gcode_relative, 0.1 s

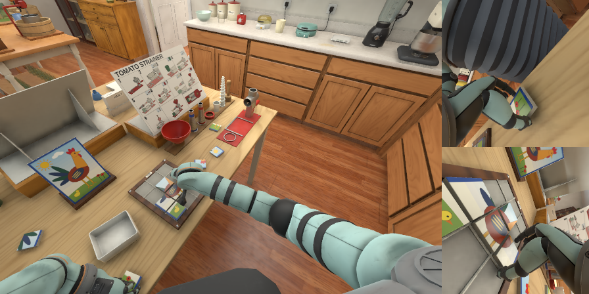R 527 26 26, 26 -25 -93, 71 70 1, 40, tips 12 3 105, 13 75 105, 5 37 61. L 224 210 18, 25 -15 -96, 50 86 0, 31, tips 13 -10 105, 13 -70 106, 5 -38 52. Base. Camera 103 -17 645, 67 -17 -72, -23 -97 2

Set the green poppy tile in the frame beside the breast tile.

T1 G91 G1 X0.2 Y-0.3 Z0.7
T2 G91 G1 X7.9 Y-6.8 Z11.5 A0.1 B0.2 C2.4 S15.9
